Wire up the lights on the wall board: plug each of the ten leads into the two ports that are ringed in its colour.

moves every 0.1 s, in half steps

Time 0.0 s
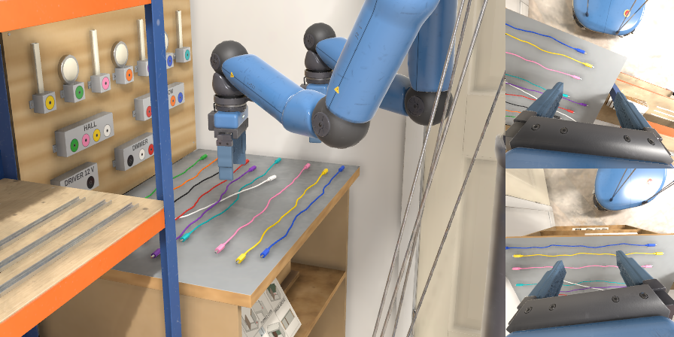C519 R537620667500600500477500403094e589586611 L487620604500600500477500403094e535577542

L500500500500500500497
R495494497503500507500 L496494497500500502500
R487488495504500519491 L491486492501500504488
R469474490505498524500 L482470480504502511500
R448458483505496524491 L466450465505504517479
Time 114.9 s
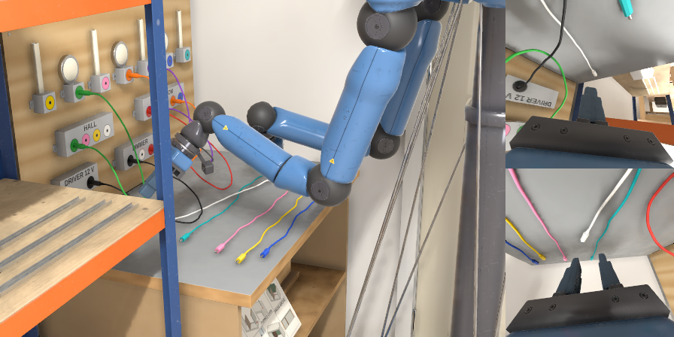C519 R509655733510571570401500513034e581632695 L433645630434571475536500407000e538630610

L469554420500480500500
L468550426500478500500
L466546438500478500500
L459536463500474500500
L453524490500470500500
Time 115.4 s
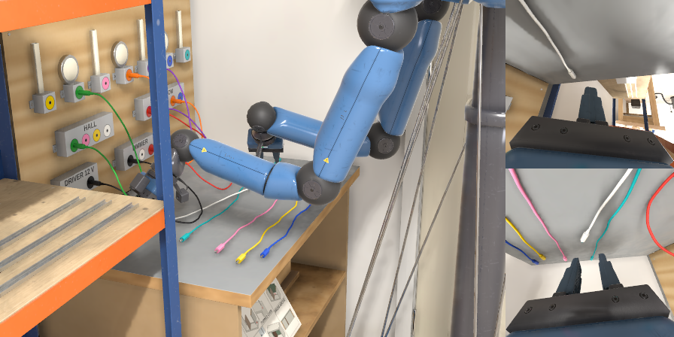C519 R509655733510570570401500513034e581632695 L423658615442571461556500417000e532629608

L451514509500466500500
L451512519500466500524
L455508519498470500500
L464506517500474500500
L478504510500484500500
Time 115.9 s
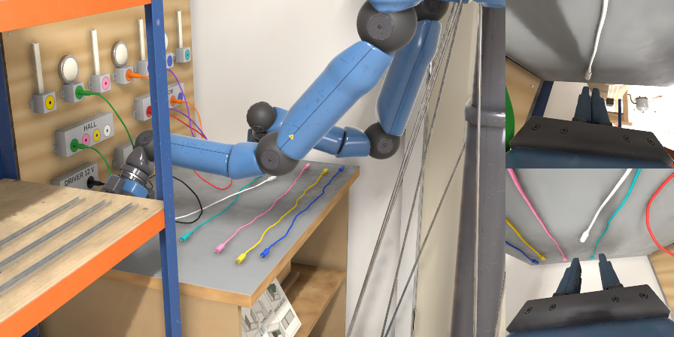C519 R508655733510571570401500513034e581632695 L410661619456571445577500437013e511615618

L491502504500492500500
hold
L500498500
hold
hold
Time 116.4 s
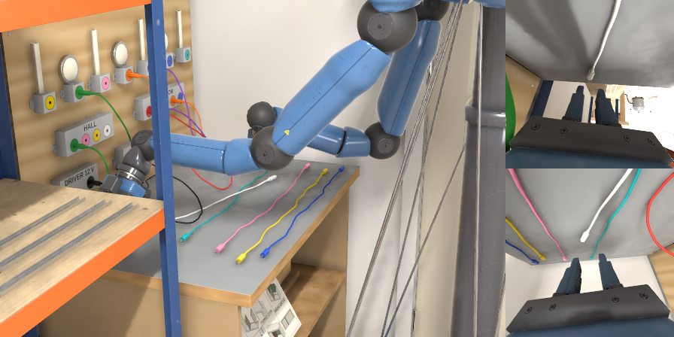C519 R509655733510571570401500513034e581632695 L410661619457571444579500438024e508613620

hold
hold
hold
hold
hold
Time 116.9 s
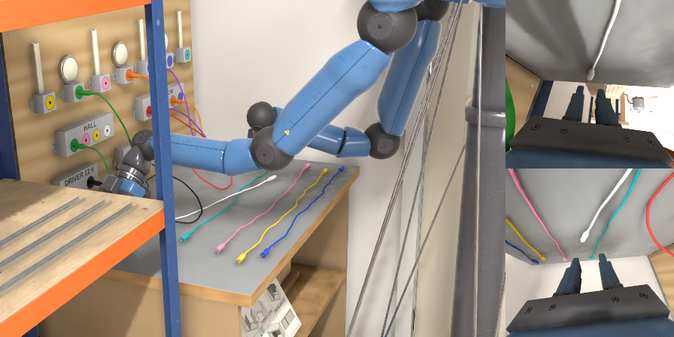C519 R509655733510571570401500513034e581632695 L410661619457571444579500438024e508613620

hold
hold
hold
hold
R500502502
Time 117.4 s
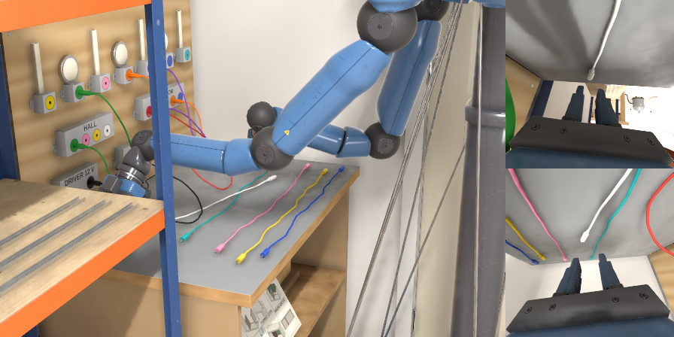C519 R508655733510571570401500513034e581632695 L410661619457571444579500438024e508613620

R500516508500502502500
R503532515
R504544519
R504550519
R502544513
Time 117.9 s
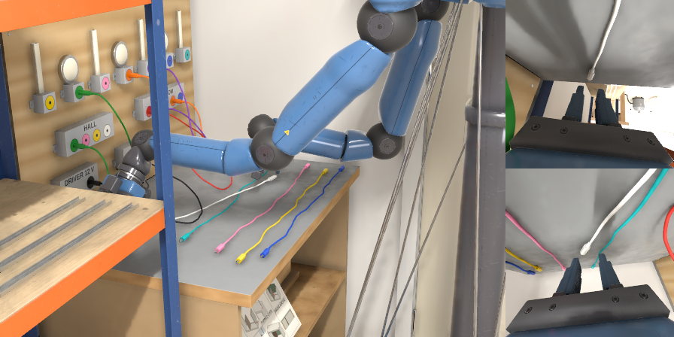C519 R509666737510571570401500515034e583632696 L410661619457571444579500438024e508613620

R499534504
R500520502
R500510500
R500504500
hold
R502500500
R502500500500500500466
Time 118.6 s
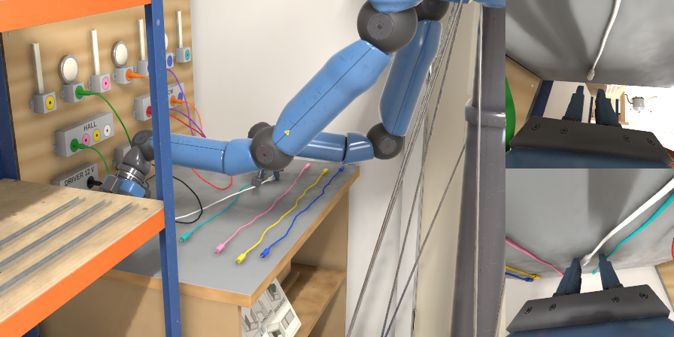C519 R509670737510571570401500514034e583632696 L410661619457571444579500438024e508613620

hold
hold
hold
hold
L500500500
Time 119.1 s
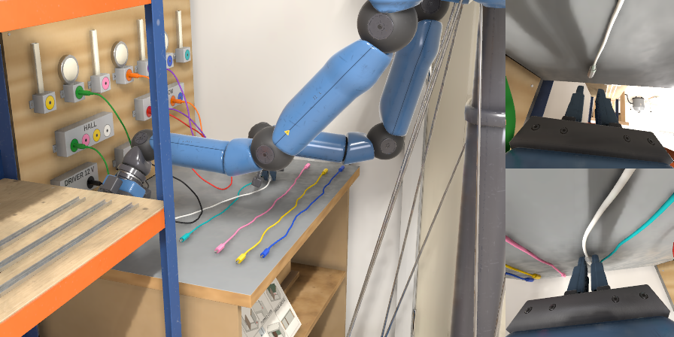C519 R509670737510571570401500514011e583632696 L410661619457571444579500438024e508613620

hold
hold
L501516504500502500500
L502530509500504502500
L502534509
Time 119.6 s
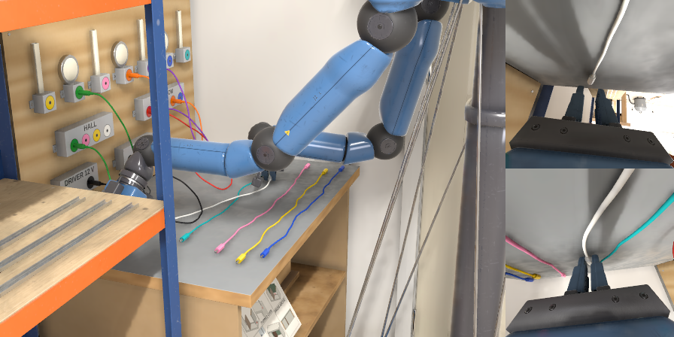C519 R509670737510571570401500514011e583632696 L410665620455570445578500437024e509613620

L503534505
L502524502
L500514502
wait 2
L500500500500500500476
hold
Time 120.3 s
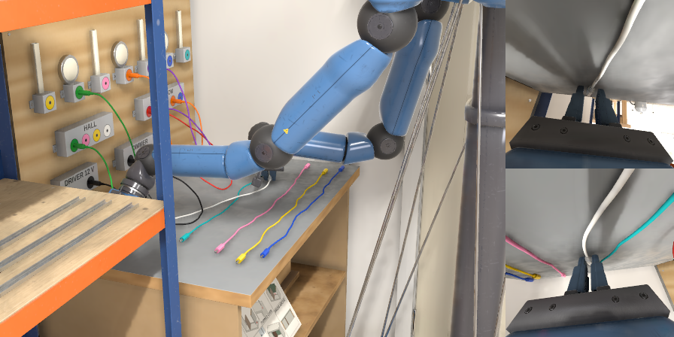C519 R509670737510571570401500514011e583632696 L410670621455570445578500437024e508612621

hold
hold
hold
hold
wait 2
R500494500 L500488500
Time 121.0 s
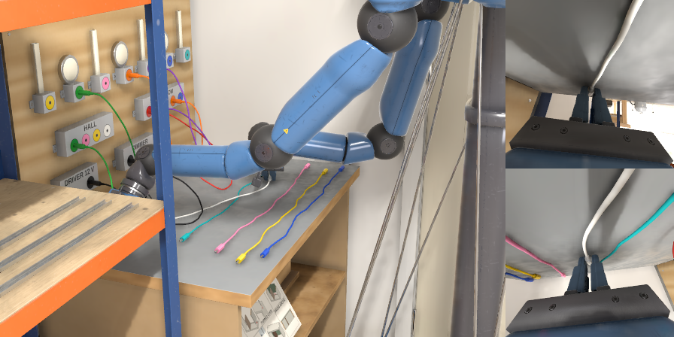C519 R509670737510571570401500514011e583632696 L410670621455570445578500437011e508612621

R498486500 L502476500
R498476498 L508460500
R500470498 L517450495500502500500
R501466496 L535446487
R503462496500498500500 L554450476500502500500
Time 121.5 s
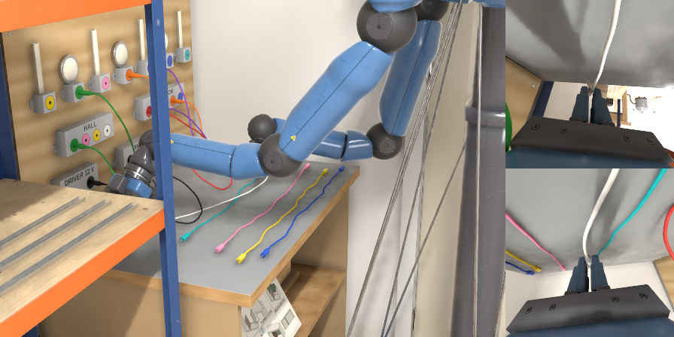C519 R509664737510571570401500514011e583632696 L414659619454571446577501436011e514617618

R505458497500496500500 L573460470500504500500
R507458495500496500500 L584470466498504500500
R510458492500492500500 L588476467498506500500
R511460486500484500500 L587480475498508500500
R500468478500478498500 L566478495498514500500
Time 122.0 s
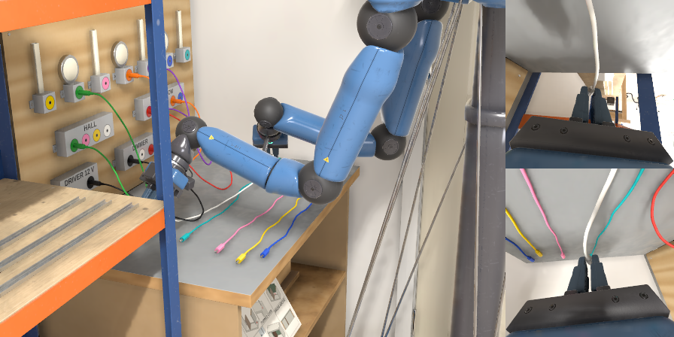C519 R511652735504571570400499506011e586633695 L437650612451571449573501431011e535630609

R485476473500472498500 L542472517498522500500
R469484471500466500500 L519468537500528500500
R459490469500464500500 L506466552500534500500
R455490469502464500500 L501464557500536500500
R456488467502462502500 L503464558500536500500
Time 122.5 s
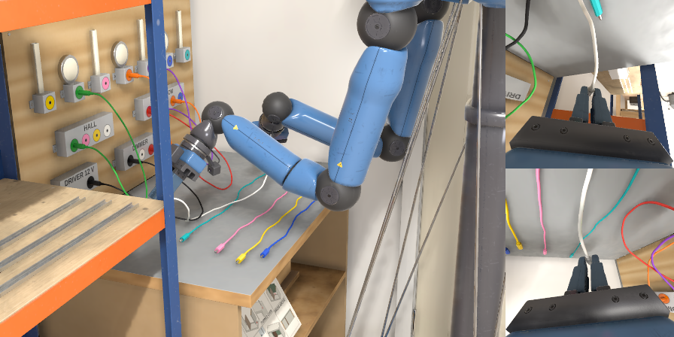C519 R502648727482571569403500475011e588633694 L443641622439570464550500414011e543632607

R458488467504462503500 L503464556500536500500
R460488467505464503500 L503462556500536500500
R460488467507466506500 L501462557500536500500
R460490467509464506500 L501464557500536500500
R460490467511464506500 L503464558500536500500
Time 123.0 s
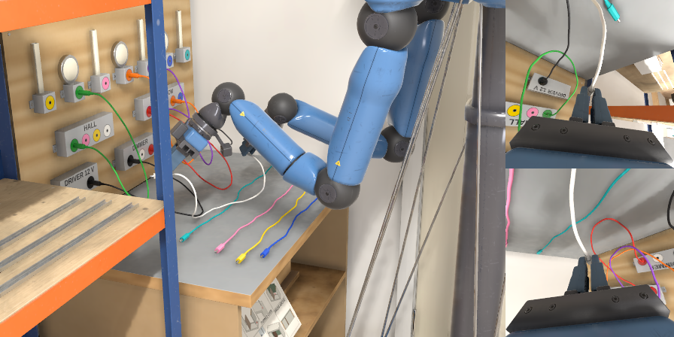C519 R491644717457565562418500443011e590634693 L443631638430570487518500402011e542631609

R460488467509464508500 L503462556500536500500
R462488468508464510500 L503462556500536500500
R462488468508466510500 L505464558500536500500
R462488468506466509500 L505464558502534500500
R462490468506464509500 L503464556502534500500
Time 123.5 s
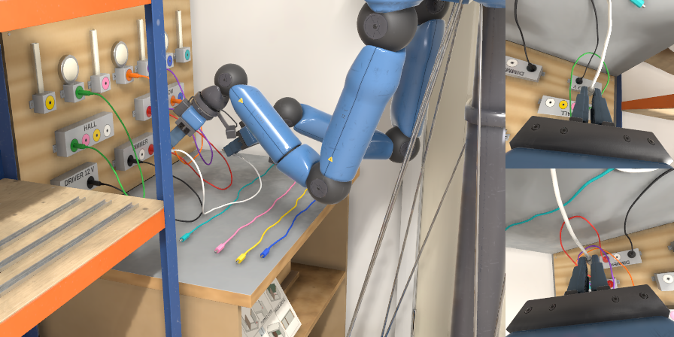C519 R480641708433556548442500419011e593634694 L444621654430570512483500401011e538630613

R465490470506466509500 L504466552500534500500
R471490474504472509500 L503470546500530498500
R481492482503482507500 L502478531500520498500
R490496490502490502500 L501490515500510500500
R495500495500494502500 L501496506
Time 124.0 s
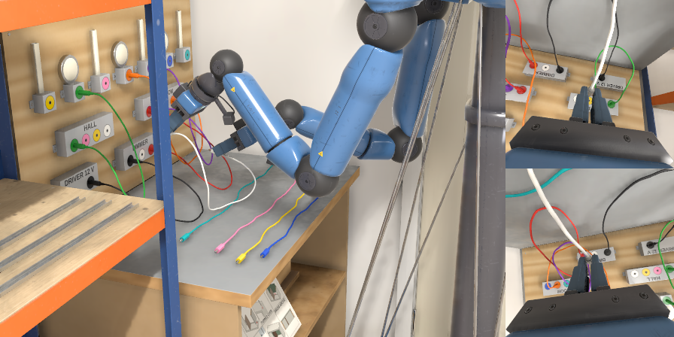C519 R473639702421550534460500408011e595634694 L445614664435571527462500408011e532627616

hold
hold
hold
hold
R487502495496502489500
R469504492492502480500
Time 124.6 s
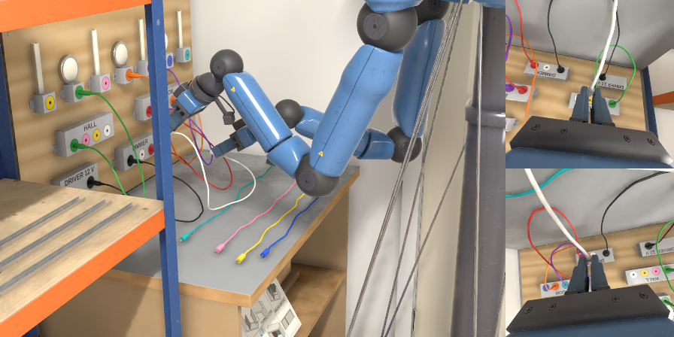C519 R472640702421553533462500408011e593634694 L445614665435570527461500408011e532627616

R455504489489500473500
R447508489488500469500
R439504500491500476500
R432502515495500487500
R427502526
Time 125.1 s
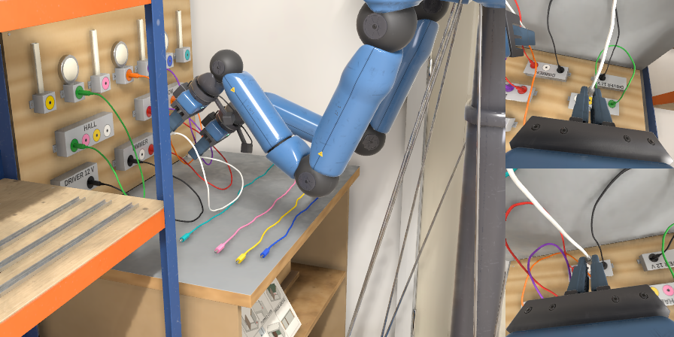C519 R456641701435571528461500408011e569627692 L445614665435571527461500408011e532627616

R424502532
R422500533
R424500534
R430504533
R442508535
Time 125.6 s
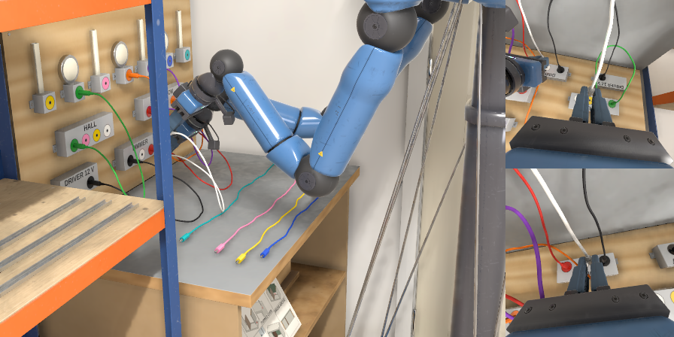C519 R435642710436571527461500408011e551617695 L445614665435571527461500408011e532627616

R467514540
R494520542
R506518532
R507510518
R503504507
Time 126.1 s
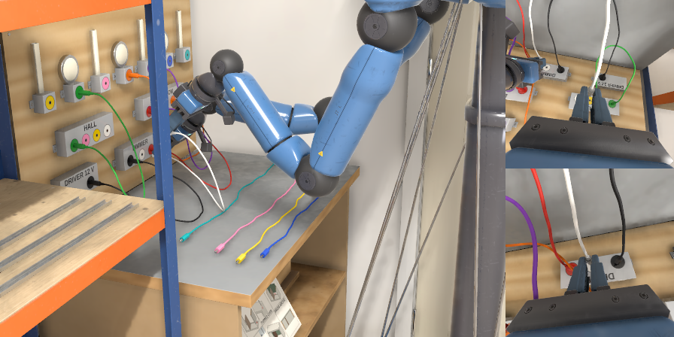C519 R431646719435571527461500408011e548615699 L445614665435571527461500408011e532627616

hold
hold
hold
R491498504
R482498507
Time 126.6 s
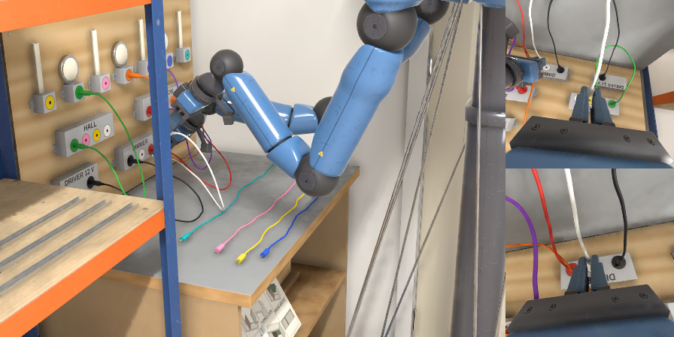C519 R430647720435571527461500408011e548615699 L445614665435570527461500408011e532627616

R478498508
R478498508
R480498508
R482496509
R482498509
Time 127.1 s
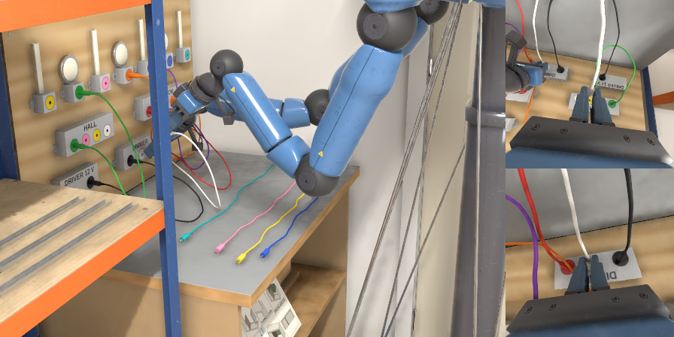C519 R425646722435571527461500408011e542610700 L445614665435571527461500408011e532627616

R480496510
R477496512
R475496511501500504500
R480496510
hold
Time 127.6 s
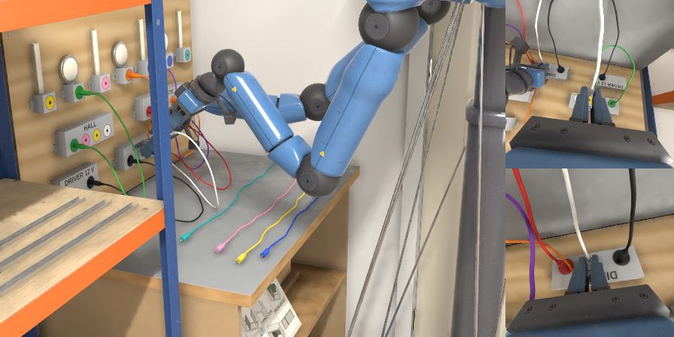C519 R423647723437573527461500408011e539607701 L446614664434570528461500408011e532627616

hold
hold
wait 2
R493496505502500502500
R500498500500500500513
R502498498
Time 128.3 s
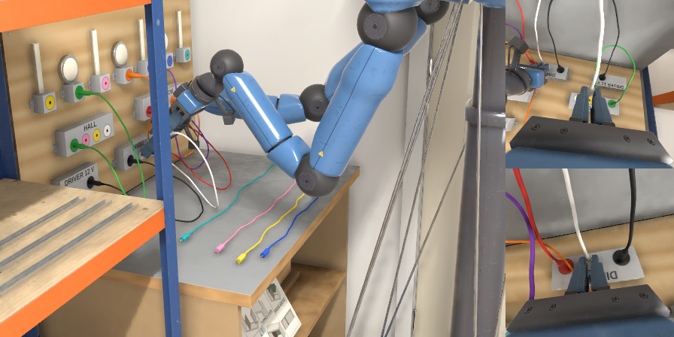C519 R423646723437573527461500408011e539607701 L445614665435571527461500408011e532627616

hold
hold
hold
hold
R502500500 L500500502
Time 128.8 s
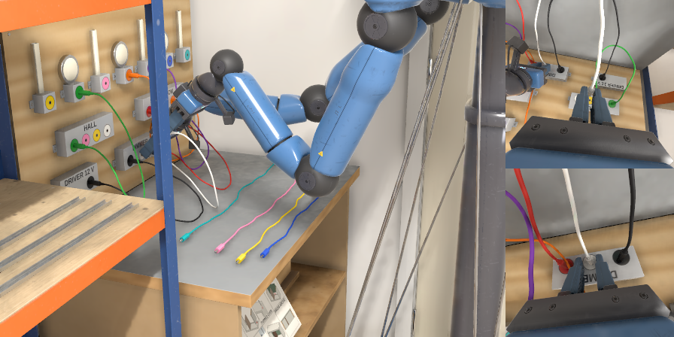C519 R423646723437573527461500408024e540608701 L445614665435570527461500408011e532627616

R509494496 L497500516
R520488492 L494500529
R540482484 L482500537
R560480475 L470502539
R578484469 L459506532
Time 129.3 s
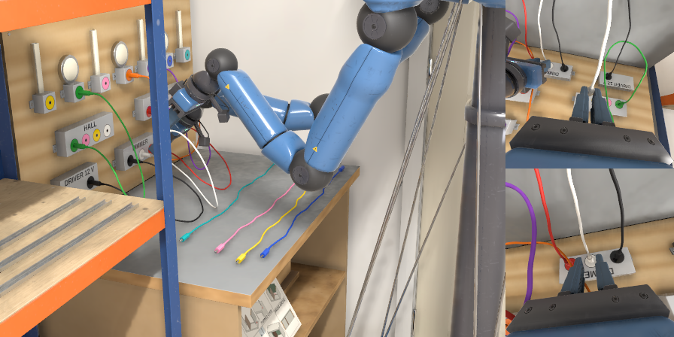C519 R432643719436572527461500408024e548615699 L441615673435571527461500408011e529625621

R589488463 L452506525500500500500
R596492460 L451506521
R596494460 L451508521
R593494464500502500500 L451508521
R585490474500506500500 L451506521
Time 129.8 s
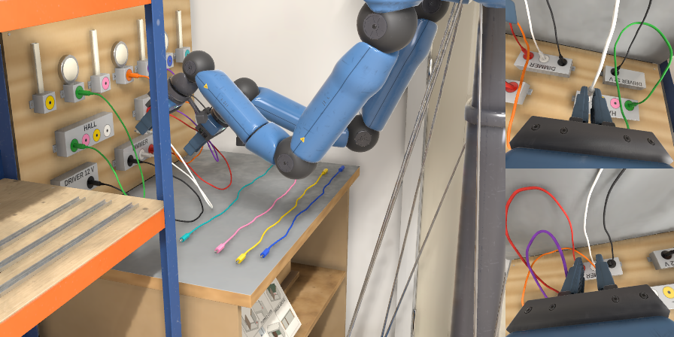C519 R455641710436572527461500408024e569628695 L428617678435571527462500408011e521619625

R566486497502516500500 L451506521
R547484520502524502500 L456508518
R532482533502528502500 L467506512
R521482537502526502500 L478502508
R511486527500518500500 L491500504
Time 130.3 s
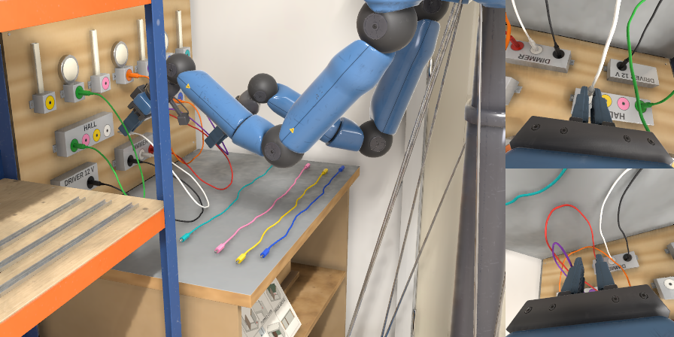C519 R470636714442571540443500418024e576630694 L416619683435571527461500408011e514614628

R507492516500512500500
hold
hold
hold
L489500504
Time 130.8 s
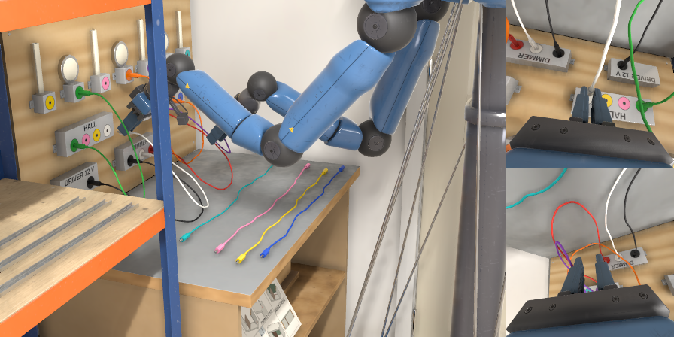C519 R471635716444571543439500421024e575630694 L416619684435571527461500408011e514614628

L480500506
L478498508
L478498508
L480498508
L482498507
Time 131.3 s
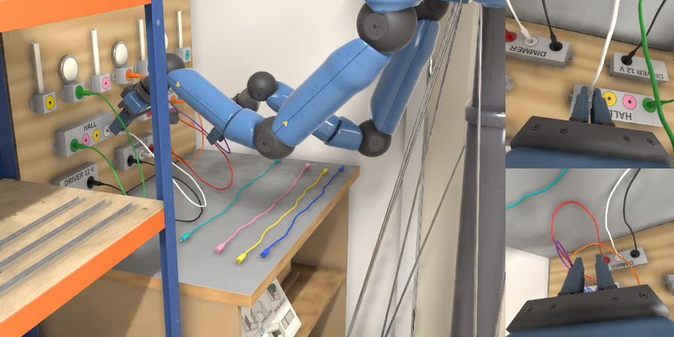C519 R471635716444571543439500421024e575630694 L410619686435571527461500408011e510610630

L482498509
L480500508
L476500507
L476500507
hold
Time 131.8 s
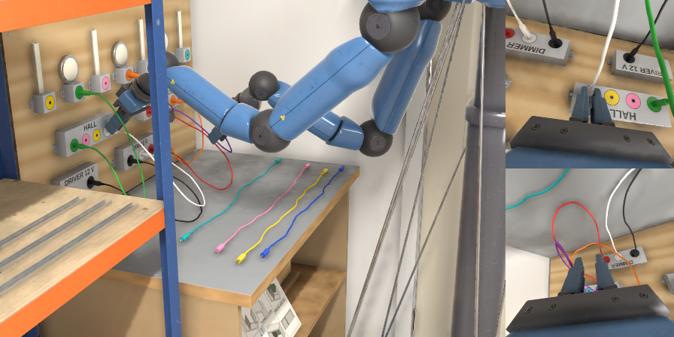C519 R471634715444570543439500421024e575630694 L407619687436572527461500408011e507606632

hold
hold
hold
L492500500502500502500
L500500500500500500513
L502500498
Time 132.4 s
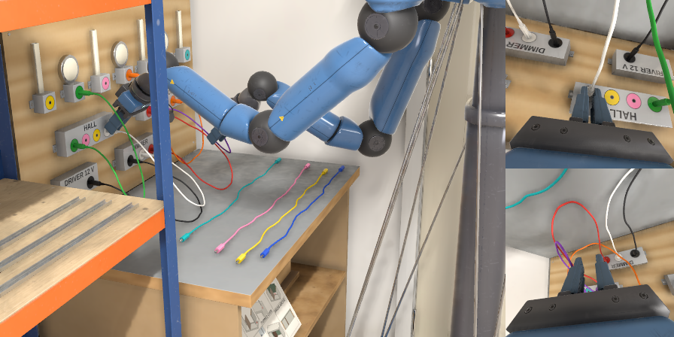C519 R471635716444571543439500421024e575630694 L407619687436572527461500408011e507607631

hold
hold
R502498500 L502496498
R508502510500506500500 L509492496
R516508524500514500500 L522488492
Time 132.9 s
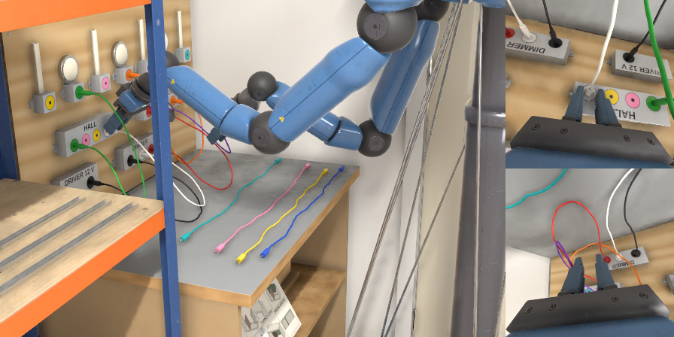C519 R471635716444571544438500421024e575630694 L408619687436572527461500408024e508607631

R527512538500524500500 L544482482
R539516551500534500500 L564478474
R544518556500538500500 L582482468
R544518556500538500500 L593488462
R543520558500538500500 L596492458
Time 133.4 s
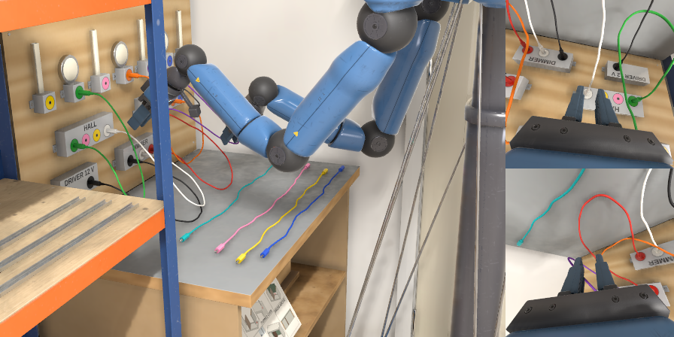C519 R480639728458571557419500442024e577631696 L424614680436572527461500408024e519617626

R543520558500538498500 L590496459500496498500
R543518558502538498500 L571508461500488498500
R544518556502538500500 L550520463498478500500
R544520556500538500500 L531530468498470500500
R543520558500538500500 L519536469500464500500
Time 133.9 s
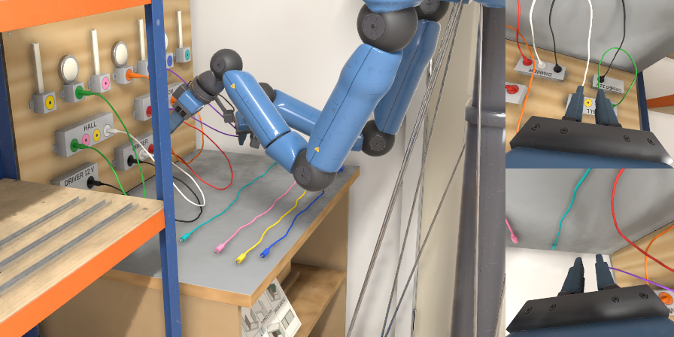C519 R493645746485571569402500478024e577631698 L444617669433572517476500403024e532626620

R541518557500538500500 L515538468500462500500
R542518555500536500500 L515538468500462500500
R544518554500536500500 L515540468500462500500
R544520554500538500500 L515538468500462502500
R544520554500538500500 L514538470498462500500
